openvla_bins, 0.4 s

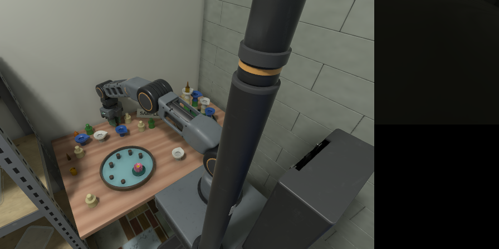R -366 -14 1043, -4 76 65, 46 -57 68, 22. Base. Camera 704, 4 -76 -65

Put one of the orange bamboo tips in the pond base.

131 115 105 128 124 124 33 128 128 128
